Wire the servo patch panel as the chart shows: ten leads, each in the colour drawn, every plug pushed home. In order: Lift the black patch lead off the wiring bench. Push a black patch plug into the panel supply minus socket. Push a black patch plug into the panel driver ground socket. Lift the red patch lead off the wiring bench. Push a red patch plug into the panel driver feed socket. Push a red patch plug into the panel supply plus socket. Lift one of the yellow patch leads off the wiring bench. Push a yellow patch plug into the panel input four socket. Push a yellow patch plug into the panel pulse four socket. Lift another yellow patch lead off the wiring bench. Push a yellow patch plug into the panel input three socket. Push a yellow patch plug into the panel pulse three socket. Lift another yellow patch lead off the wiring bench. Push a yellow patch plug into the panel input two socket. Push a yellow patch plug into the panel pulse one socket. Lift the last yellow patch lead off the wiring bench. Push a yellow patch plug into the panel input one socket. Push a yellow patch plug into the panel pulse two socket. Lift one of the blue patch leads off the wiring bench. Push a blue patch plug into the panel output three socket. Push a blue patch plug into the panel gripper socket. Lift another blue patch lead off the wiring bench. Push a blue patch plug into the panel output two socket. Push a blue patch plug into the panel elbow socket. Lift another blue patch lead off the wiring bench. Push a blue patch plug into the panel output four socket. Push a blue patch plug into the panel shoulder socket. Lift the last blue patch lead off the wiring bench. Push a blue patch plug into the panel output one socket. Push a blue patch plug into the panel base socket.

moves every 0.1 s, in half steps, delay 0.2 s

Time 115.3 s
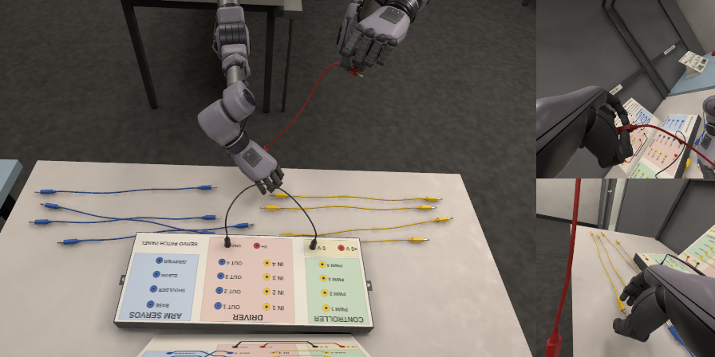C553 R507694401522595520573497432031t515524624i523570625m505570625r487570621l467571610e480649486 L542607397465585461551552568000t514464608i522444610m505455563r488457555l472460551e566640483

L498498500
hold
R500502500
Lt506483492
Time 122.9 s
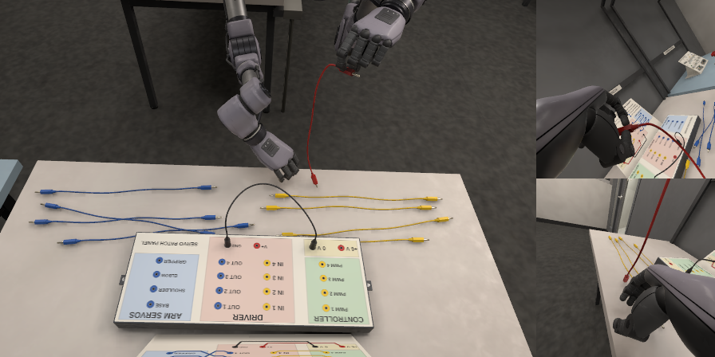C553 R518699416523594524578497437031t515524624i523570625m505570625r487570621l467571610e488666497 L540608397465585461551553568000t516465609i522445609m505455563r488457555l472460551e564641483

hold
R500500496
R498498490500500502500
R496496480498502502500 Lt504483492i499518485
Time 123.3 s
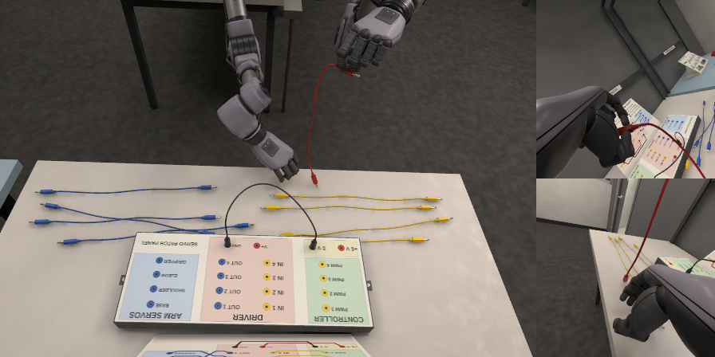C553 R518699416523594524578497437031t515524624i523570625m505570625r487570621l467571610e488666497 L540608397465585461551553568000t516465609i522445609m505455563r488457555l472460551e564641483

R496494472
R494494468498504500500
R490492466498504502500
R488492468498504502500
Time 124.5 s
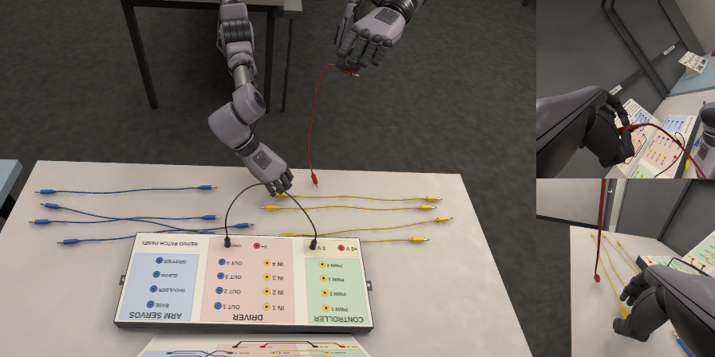C553 R513695400522595520573497432031t515524624i523570625m505570625r487570621l467571610e483646485 L540608397464585461551553568000t516465608i522445609m505455563r488457555l472460551e564641483

hold
B502504500
B505515500
B508528500
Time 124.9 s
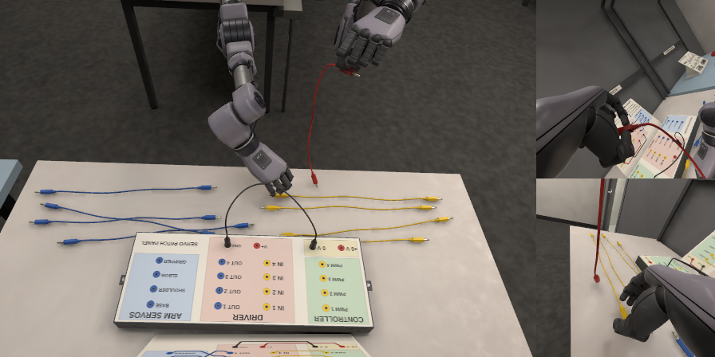C553 R513695400522595520573497432031t515524624i523570625m505570625r487570621l467571610e483645485 L540608397464585461551553568000t516465608i522445609m505455563r488457555l472460551e564641483

B509534500
B508528500
B504515500
hold
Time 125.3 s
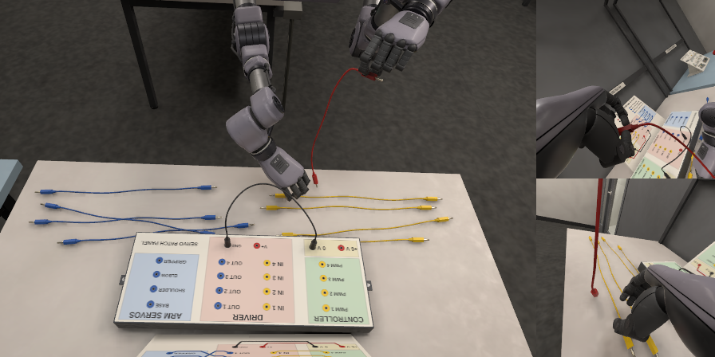C553 R526695396523595520573497432031t515524624i523570625m505570625r487570621l467571610e493645482 L552608394465585461551553568000t516465608i522445609m505455563r488457555l472460551e574641480

hold
hold
hold
hold
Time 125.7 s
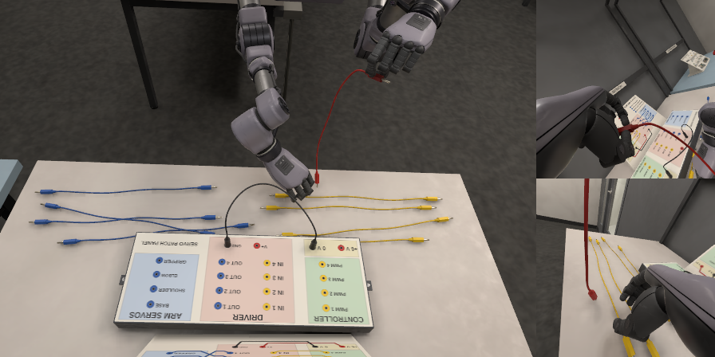C553 R526695396522595520573497432031t515524624i523570625m505570625r487570621l467571610e497645481 L553608393464585461551553568000t516465608i522445609m505455563r488457555l472460551e578641479

hold
hold
hold
hold
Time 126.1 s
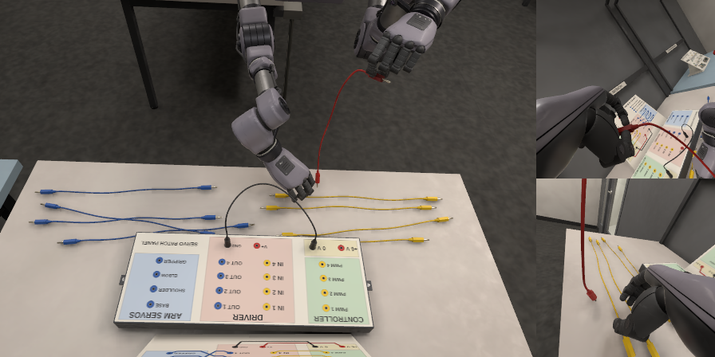C553 R527695396522595520573497432031t515524624i523570625m505570625r487570621l467571610e497645481 L553608393464585461551553568000t516465608i522445609m505455563r488457555l472460551e578641479

hold
Lt503483492
hold
R504502502498496498500
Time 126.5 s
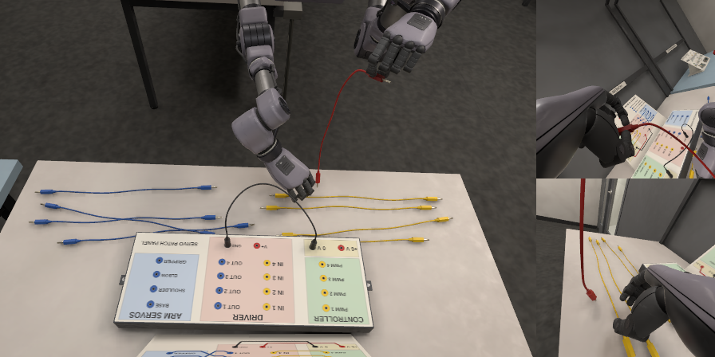C553 R527695396522595520573497432031t515524624i523570625m505570625r487570621l467571610e497645481 L553608393464585461551553568000t516465608i522445609m505455563r488457555l472460551e578641479

R510506504496492496500
R520514510494486490500 L500498500
R530516514490480484500 L500496500
R536512514488478480500
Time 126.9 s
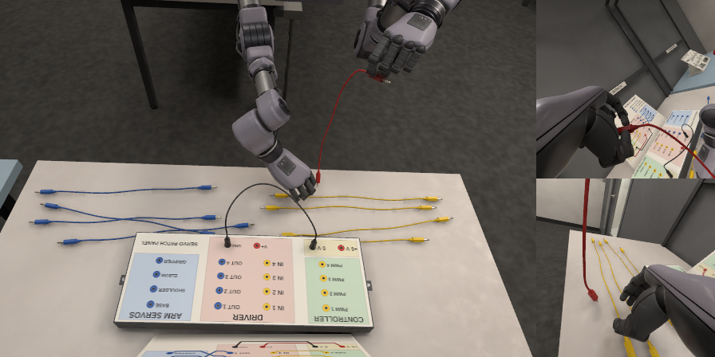C553 R528696397524595519576494435031t515524624i523570625m505570625r487570621l467571610e497646481 L553608393465585461551553568000t515465608i522445609m505455563r488457555l472460551e578641479

R540508514486480480500 L500498500
R538506522490486486500
R528508532
R518506530500498498500
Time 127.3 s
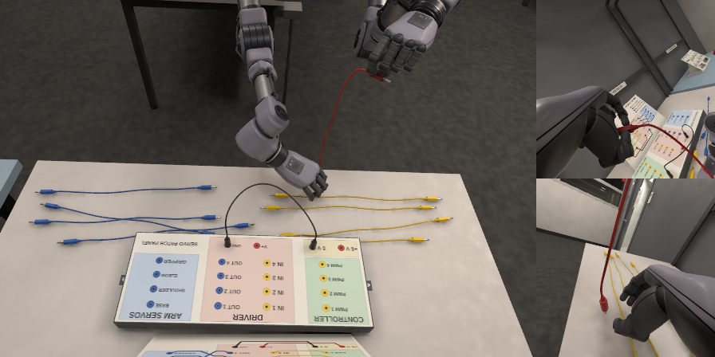C553 R537699400534593514583478449031t515524624i523570625m505570625r487570621l467571610e496646482 L553607393465585461551553568000t515465608i522445609m505455563r488457555l472460551e578640479

R508504518
R502500508
hold
hold
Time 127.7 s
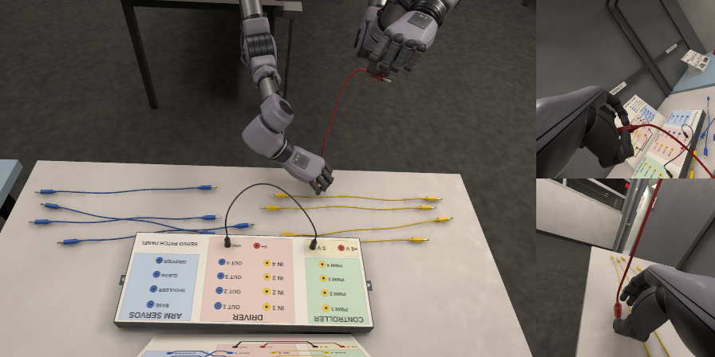C553 R540700405535593514584476451031t515524624i523570625m505570625r487570621l467571610e499658487 L553607393464585461551553568000t515465608i522445609m505455563r488457555l472460551e578640479

hold
hold
hold
hold
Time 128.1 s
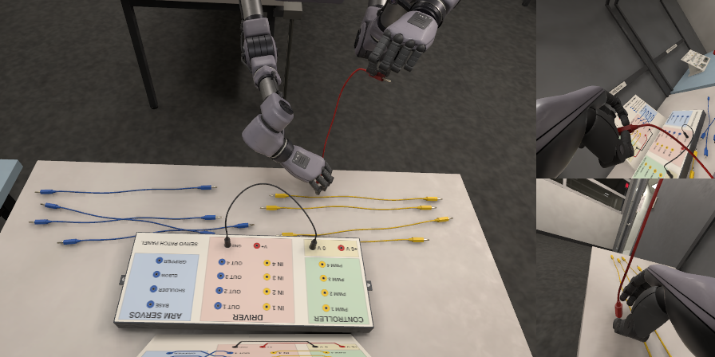C553 R540700405535593514584476451031t515524624i523570625m505570625r487570621l467571610e500659488 L553607393465585461551553568000t515465608i522445609m505455563r488457555l472460551e578640479

R504500504t500502500i500498500m500498500r500498500l500498500 Lt504484493i499517485
R508500508500502500500t500504500m500499500r501495500l501495500 Lt504485493i499517486
R508502508t500500501i500499500r500499500l500499500 Lt504486494i499516487
Rt500502500i500497500m500497500r500498500l501497500 Lt503486494
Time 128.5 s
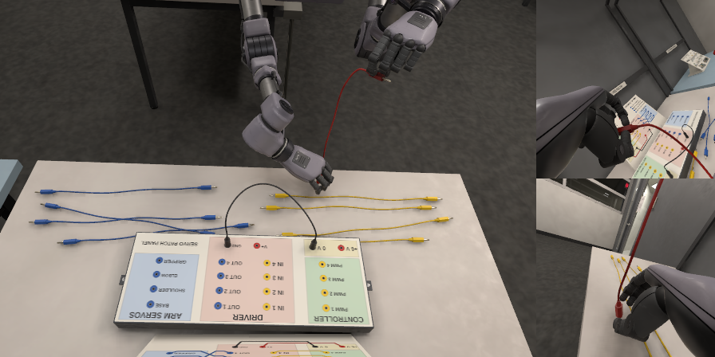C553 R541699405535593514583476450029t515525624i522569625m505569625r487569621l467570610e500659488 L553607393464585461551553568000t515465608i522445609m505455563r488457555l472460551e578640479

Rt500504500i500495500m500495500r500496500l501495500
Rl501494500 Li499515488
Rt500504500i500495500m500495500r500496500l501494500
Rt500503500i500495500m500495500r500496500l501494500 Lt504487495
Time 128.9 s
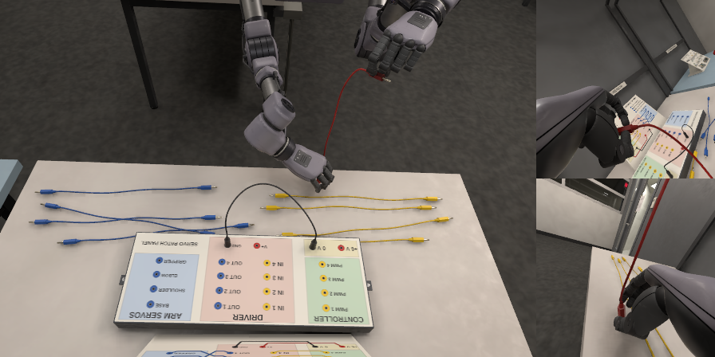C553 R542700406535593514583476450022t515528624i522565625m505565625r488565621l468565610e501661489 L553607393464585461551553568000t515465608i522445609m505455563r488457555l472460551e578640479

Rt500503500i500495500m500495500r500496500l501494500
Rt500504500i500495500m500495500r500496500l501493500
Rt500504500i500495500m500495500r500496500l501494499 Lt503487494
Rt500499500m500495500r500496500
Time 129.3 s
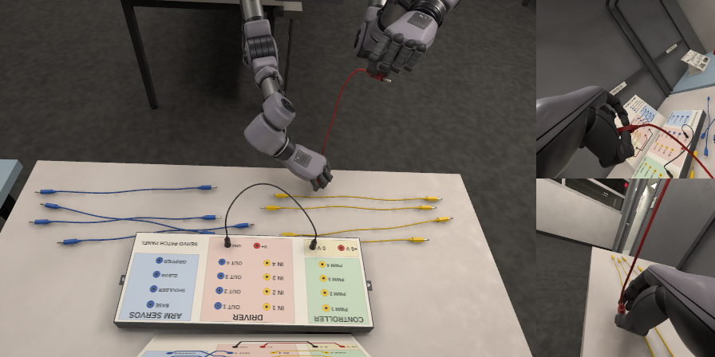C553 R542700406535593514583476450012t515532624i521559625m505559625r488560621l470557610e501661489 L553607393464585461551553568000t515465609i522445609m505455563r488457555l472460551e578640479

Ri500500499m500495500r500496500
Rm500495500r500495500
Rt501513497i500494498m500499499r501494500l500499500
Rt501521494i499489497m500498498
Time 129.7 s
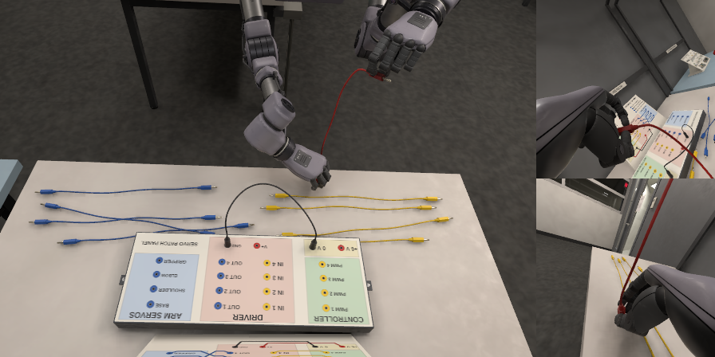C553 R542700406535593514583476450009t515531625i521557625m505553626r489555621l471552609e501661489 L553607393464585461551553568000t515465609i522445609m505455563r488457555l472460551e578640479

Rt501514496i499492498m500500498
Rt501513496i499490497m500497498
Rt502514495i499488495m500495497
Rt502515495i499487495m500495498
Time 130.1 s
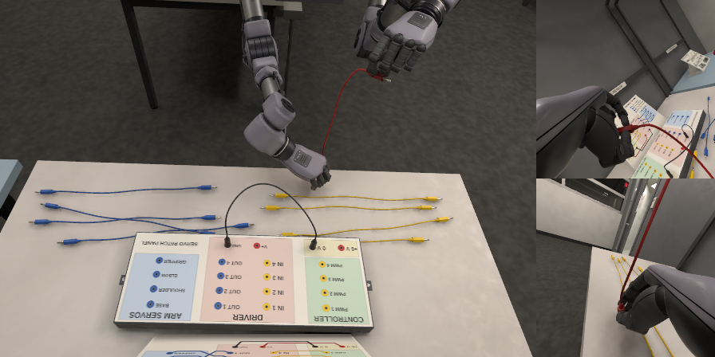C553 R542700406535593514583476450005t515536624i521557626m505554625r489550621l471551609e501661489 L553607393464585461551553568000t515465609i522445609m505455563r488457555l472460551e578640479

Rt503516494i499486495m500495498r500499500l500499500
R500500500t503517494
Ri499487495
hold
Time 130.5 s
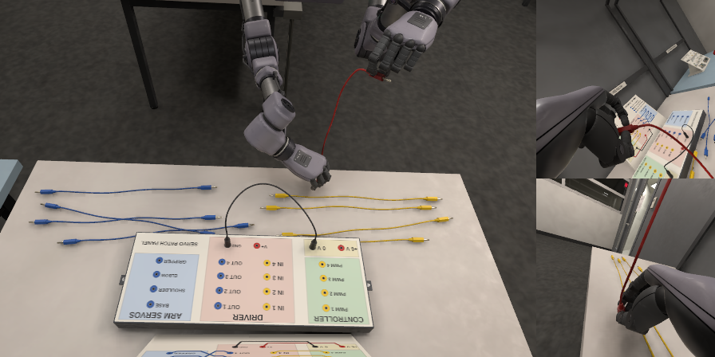C553 R542700406535593514583476450005t515535624i521557626m505554625r489549621l471551609e501661489 L553607393464585461551553568000t515465609i522445609m505455563r488457555l472460551e578640479

hold
L500500502
hold
hold
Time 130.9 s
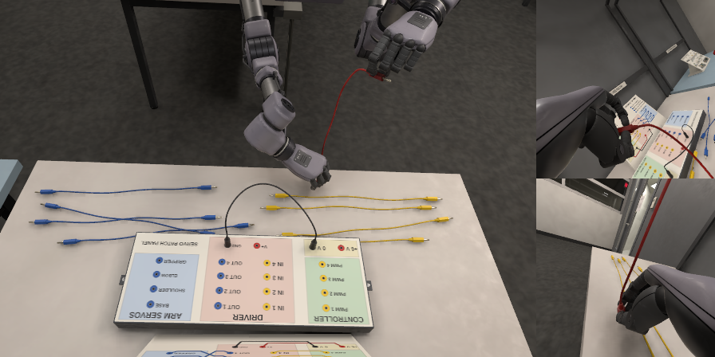C553 R542700406535593514583476450005t515535624i521556626m505554625r489549621l471550609e501661489 L553607393465585461551553568000t515465609i522445609m505455563r488457555l472460551e578640479

hold
R492490496 L504508500504500502500
R480478492496502500500 L510518500508500504500
R462458486492506498500 L518532500514498508500
R448440486488506496500 L524546504518496510500
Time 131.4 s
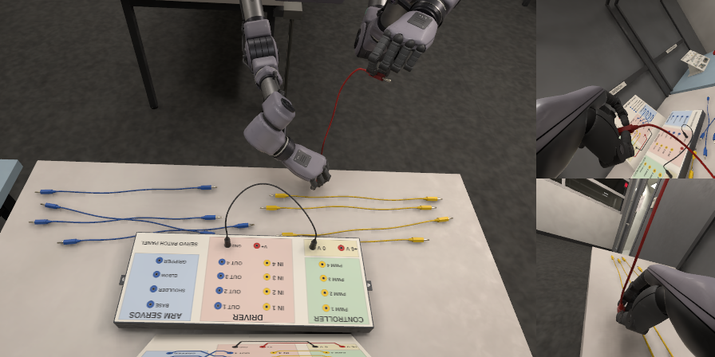C553 R541699406535593514583476450005t515535624i521556626m505553625r489549621l471550609e500660489 L554608393464585462550552569000t515465609i522445609m505455563r488457555l472460551e578641479

R438424488484506496500 L530558506524496514500
R434418492482506498500t504518494i499486495 L530562506528496516500
R436412500480504500500t504520492i499484493 L532566508530496516500
R440410506480502500500t504523491i499483493m500495498 L530568512530496516500
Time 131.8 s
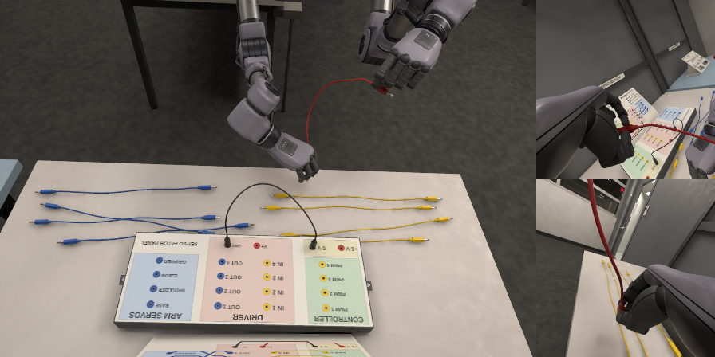C553 R530686403537593504580470449005t515535624i521556626m505553625r489549621l471550609e495664490 L558617394458587473545546577000t515465609i522445609m505455563r488457555l472460551e584646480

R444412514480502500500t504524490i499482492 L528568514532494518500
R450416520478500502500 L524568516532494520500
R460424524480496502500 L520566518532494520500
R472436524482494502500 L512562518532496520500
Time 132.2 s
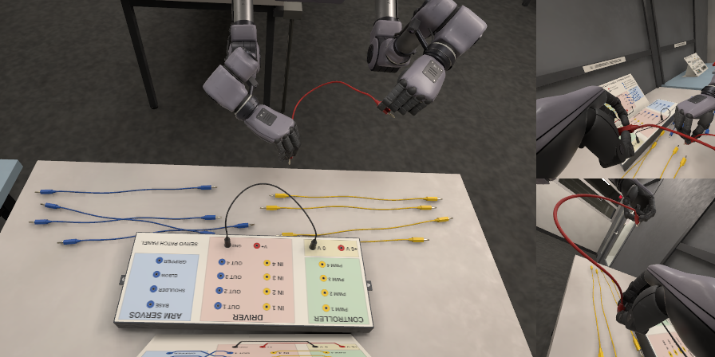C553 R517667403537592488579462452004t515536624i521556626m505553625r489549621l471550609e487666491 L564632397448585491537532587000t515465609i522445609m505455563r488457555l472460551e591653482

R482452520486494500500 L502556518532496520500
R494462516490494498500 L494554520532496520500
R506468508492492498500t505520493i499483493m500496498 L482552520530498522500
R516464496490490498500t504516495i499485494m500497499 L476556516530498522500
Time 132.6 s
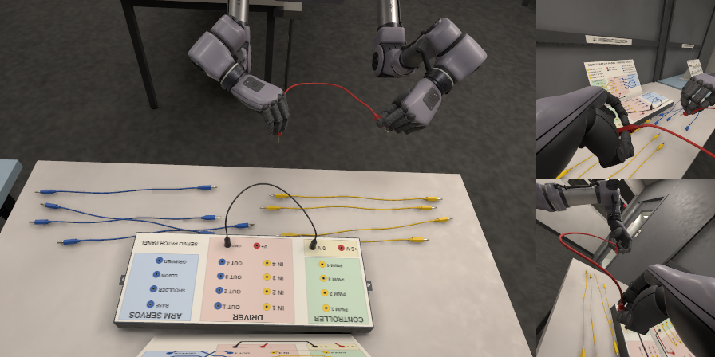C553 R510652408536590476581457460004t515536624i521556626m505553625r489549621l471550609e481667491 L567646402436576509530514594000t515465609i522445609m505455563r488457555l472460551e598661486

R524452484486490496500 L472558508530496520500
R528440478482488496500m500498499 L470562504532496520500
R534430476478486498500i499486494 L466564502532496520500
R540422472474486498500t504520493i499485494 L464568502532496520500
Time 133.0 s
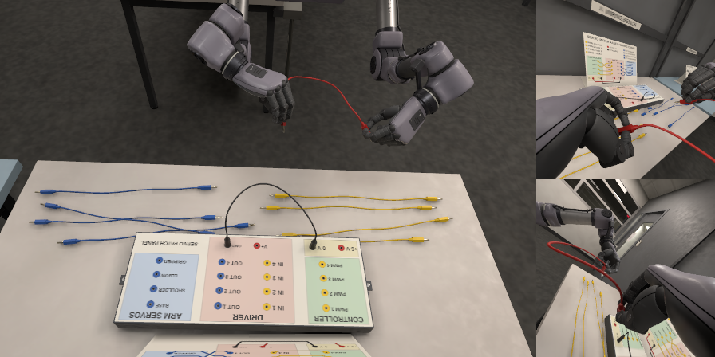C553 R513644407539587471583453469005t515535624i521556626m505553625r489549621l471550609e481663489 L561657406424561524527496596000t515465609i522445609m505455563r488457555l472460551e598667490

R546418470474486498500t504518493 L462568502532496518500
R552414470474486498500t504521492i499484493m500497499 L456572502532494518500
R558416472474486498500t504523491i499482492m500497498 L452568504530494516500
R564418476474486498500t504524490m500496498 L448568508530494516500
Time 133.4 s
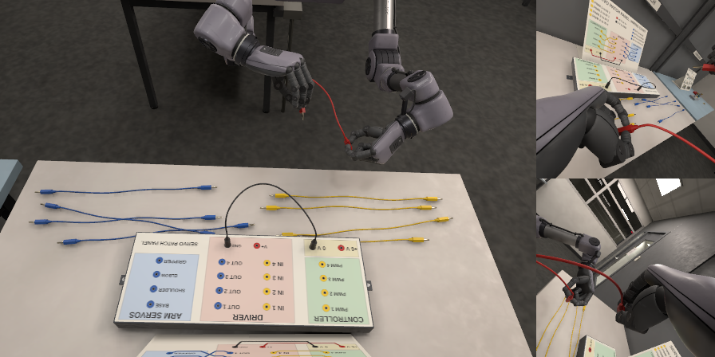C553 R521629402543582461584448485004t515535624i521556626m505553625r489549621l471550609e486651482 L554670407417544534526478594000t515465609i522445609m505455563r488457555l472460551e595670492

R564430480478486498500 L450560508526496514500
R564440482480488500500i498481492 L452554508522496512500
R548458488486492500500 L464536506516496508500
R532476494492494500500 L476524506510498504500t502490496i499511492
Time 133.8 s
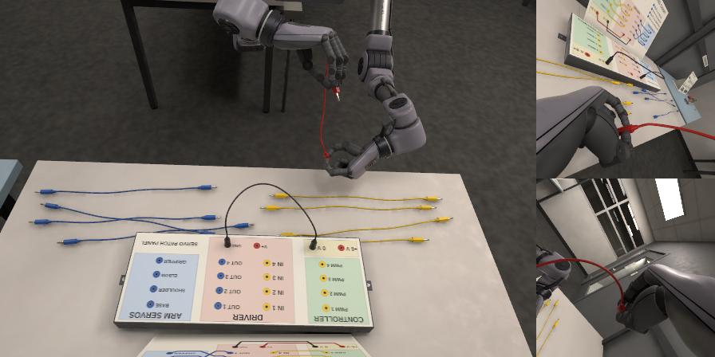C553 R536609395550572452584447507004t515536624i521556626m505553625r489549621l471550609e493635478 L542685409411522539527458587000t515465609i522445609m505455563r488457555l472460551e590672494

R514492498 L490510502t501496499i500504498
R504496500498500498500t504516495i499484493m500498499 L496502500t500501500i500499500
R500500500t504515495 L500500500500500500500
Lt500501500i500499500
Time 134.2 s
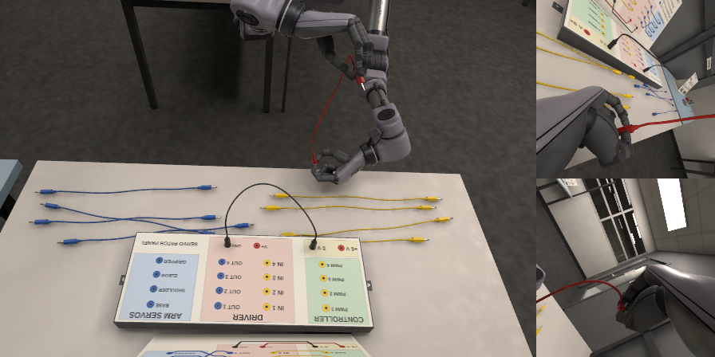C553 R544603393552569449584448515004t515536624i521556626m505553625r489549621l471550609e496627477 L536691410409515539528452583001t515466609i522445609m505455563r488457555l472460551e587672495

Rt503517494i499485494m500499500 Lt500501500i500499500
L500498500t500503500i500497500
Lt501505500i501493500m500501503r500501503l500501502
Lm500501507r500501505l500501504
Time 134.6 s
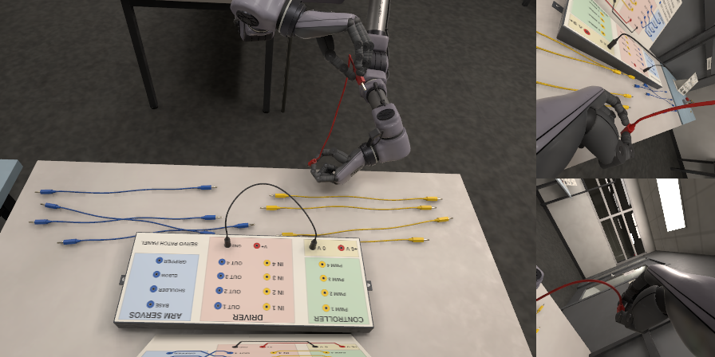C553 R544603393552568449584447515004t516535624i521556626m505553625r489549621l471550609e496628477 L536691410409515539528452583003t515467609i522443609m505455563r488457555l472460551e587672495

Lt500502499m500501508r500501505l500501505
Lm500500506r500501505l500501505
Lm500500504r500501505l500501504
Lm500500503r500501504l500501503
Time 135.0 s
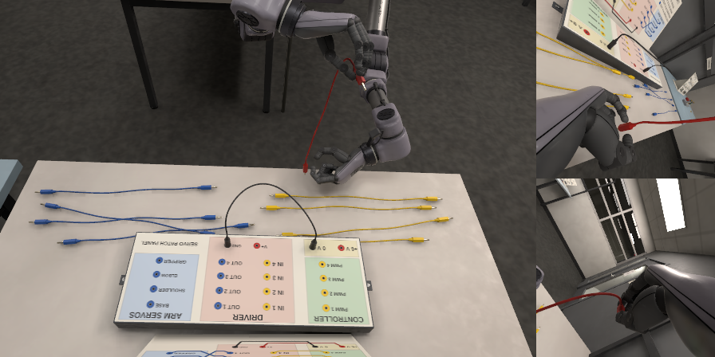C553 R544603393552568449584447515005t515535624i521556626m505553625r489549621l471550609e496628477 L536691410409515539528452583010t516471609i522436609m505457569r488458560l473461554e587672495

L506500498r500501503l500501502
L512498494r500501502
L524496490
R500502500 L534494486
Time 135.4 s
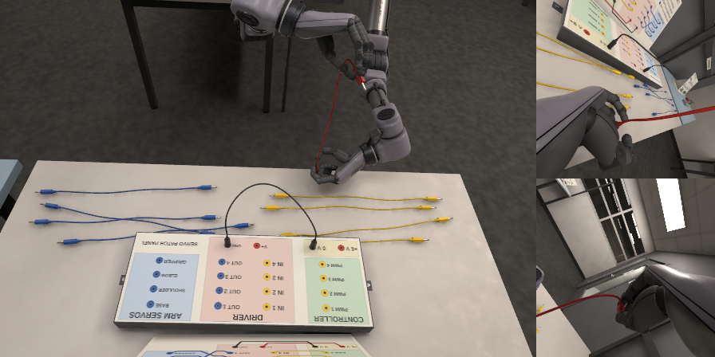C553 R543603393552568449584447515005t515535624i521556626m505553625r489549621l471550609e496628477 L536691410409515539528452583010t515471608i522436609m505457574r489459565l473462559e587672495

R500506500 L540494484
R500508500 L540494482
R500512500 L536494484
R500518500 L530494488
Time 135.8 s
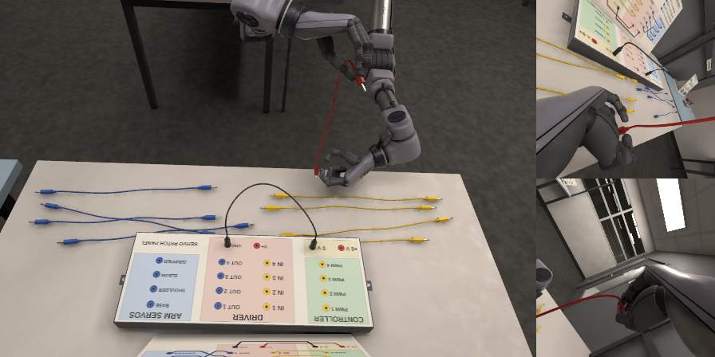C553 R543603393552568449584447515005t515535624i521556626m505553625r489549621l471550609e496628477 L543690407409515539528452583010t515471608i522436609m505457574r489460566l473463559e591669492

R500526500 L522496492
R500528500 L516496494
R500524500 L512498494
R500522500 L510500496
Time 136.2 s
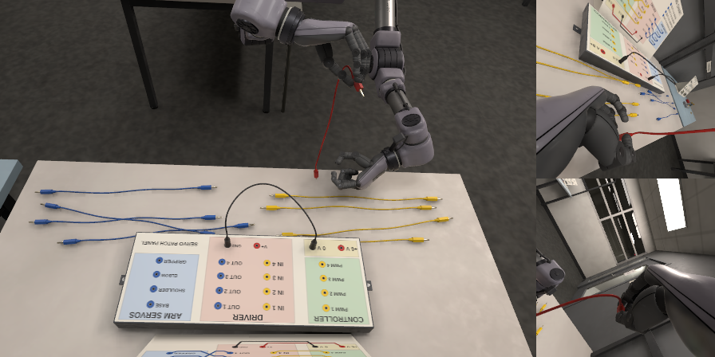C553 R544607393552568449584447515005t515535624i521556626m505553625r489549621l471550609e496632477 L550688404409515539528452583010t515471608i522436609m505457574r489460566l473463559e596665488

R500516500 L506498498
R500512500
L500500500
hold
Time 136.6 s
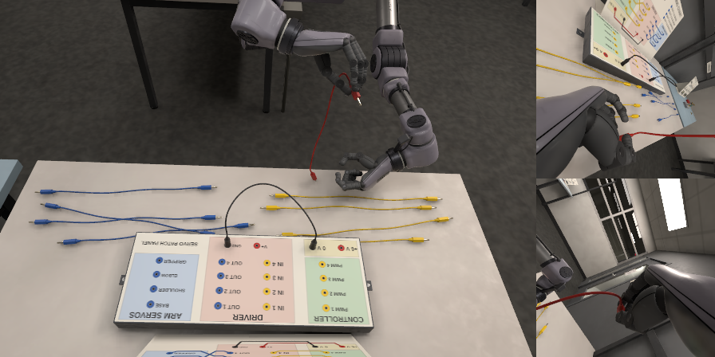C553 R544612393552568449584447515005t515535624i521556626m505553625r489549621l471550609e497635478 L552688403409515539528452583010t515471608i522436609m505457574r489460566l473463559e597663487

hold
hold
Lt500500501i500499502m500500501
Lt500506508i501490510m500499512r500501505l500500501
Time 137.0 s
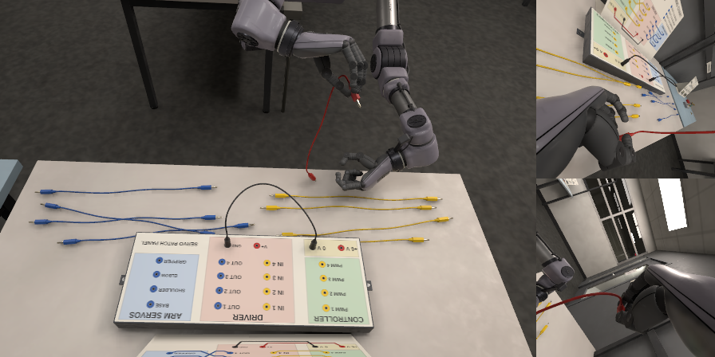C553 R544613393552568449584447515005t515535624i521556626m505553625r489549621l471550609e497636478 L552688403409515539528452583010t515471608i522436609m505457574r489460566l473463559e597663487

Lt500518515i502475516m500489532r500499524l501503514
Lt500530515i503465512m500460547r499473550l499489539
Rt504516495m500500499 Lt500531507i503472504m500441537r496446549l492457547
Lt501522500i501487499m500449517r495438528l487437528
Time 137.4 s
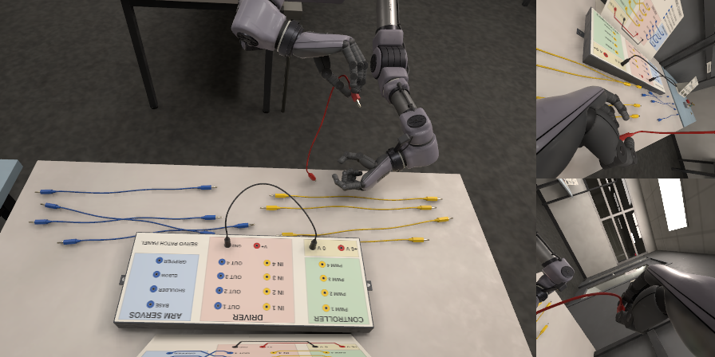C553 R544613393552568449584447515005t515535624i521556626m505553625r489549621l471550609e497636478 L552688403409515539528452583023t515478617i523424621m505456589r489462575l473464563e597663487

Li501495498m500475502r496459505l490452506
Lt500505499m500491499r498484498l495475494
Rm500500501 Li500498499r499494499l498491496
Rt503513496i499488495m500501501 Li500499500l499494497
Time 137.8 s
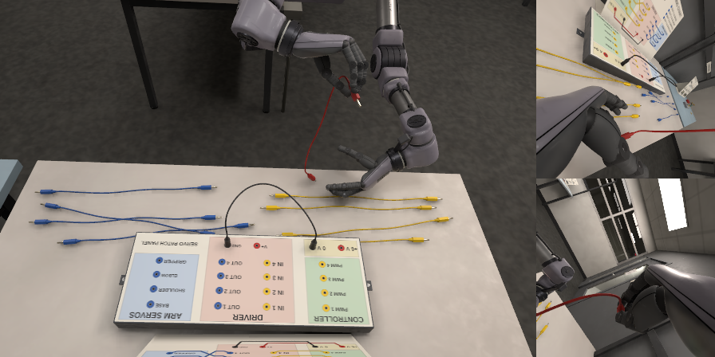C553 R544613393552568449584447515005t515535625i521556626m505553624r489549621l471550609e497636478 L552688403409515539528452583096t515510623i526397625m505396626r484400623l462408607e597663487

Rt503510497i499490496m500498499 Ll500498499
Ll500499500
hold
Rt502513496i499489496
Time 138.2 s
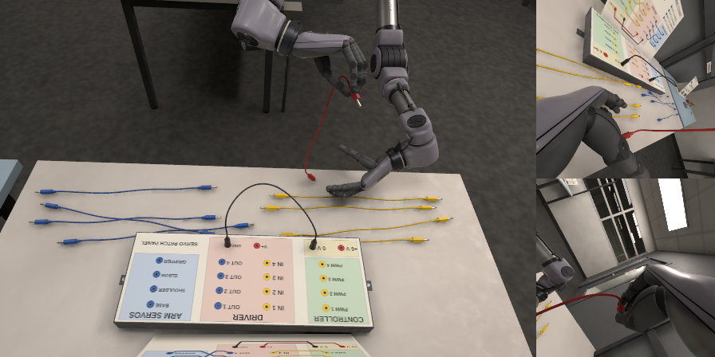C553 R544613393552568449584447515005t515534625i521556626m505553625r489549621l471550609e497636478 L552688403409515539528452583096t515512623i526394624m505394625r484394622l460398603e597663487

Rt502515495i499488495
Rt502518494i499486495
Ri499486494m500498499
hold
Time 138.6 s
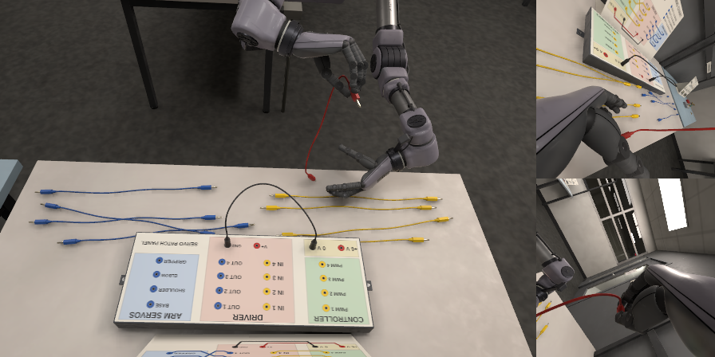C553 R544613393552568449584447515005t516534625i521556626m505552624r489549621l471550609e497636478 L552688403409515539528452583096t515512623i526394624m505394625r484394622l461399604e597663487

Rt504517494
hold
hold
hold
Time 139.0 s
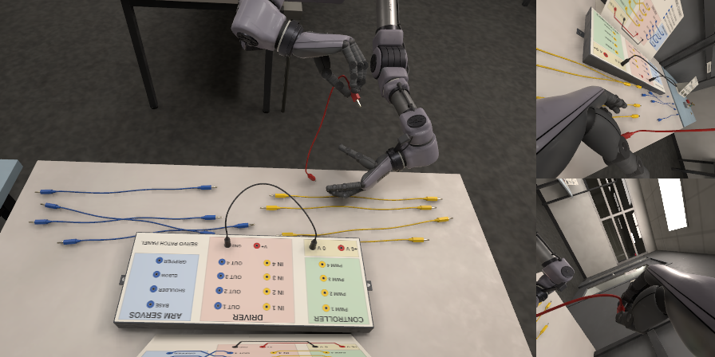C553 R544613393552568449584447515005t515534625i521555625m505552624r489549621l471550609e497636478 L552688403409515539528452583096t515512623i526394624m505394625r484394622l461399604e597663487

hold
L500500500496502498500t500497501i499506501m500504500r500504500l501503502
L498502500492504494500t500494501i499510501m500507500r501507500l501506503
R500498500 L496504500486506490500t500491501i499512501m500510500r501509500l502508504
